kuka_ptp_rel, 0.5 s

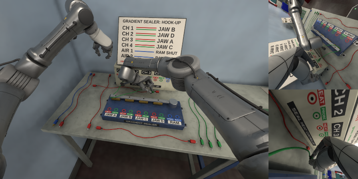R joints 90 13 -97 45 -121 101 -116, 710 -116 65, -33 -60 -73, 87 -48 1, 0, tips 17 42 132, 17 63 135, 7 48 68, -11 46 60. L joints 73 44 -34 94 77 -94 -48, 737 176 310, 46 28 -85, 5 94 34, 15, tips 15 -29 134, 16 -72 135, 7 -47 80, -11 -43 72. Torso joints 737. Base. Head 0 41. Camera 142 1 583, 75 0 -66, 0 -100 0

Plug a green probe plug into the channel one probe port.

R: PTP_REL {A1 2.16, A2 7.51, A3 3.47, A4 8.60, A5 3.44, A6 -2.79, A7 -0.01}
L: PTP_REL {A1 0.03, A2 -0.03, A3 -0.02, A4 0.05, A5 -0.02, A6 -0.03, A7 0.07}
L: GRIP(14.1)
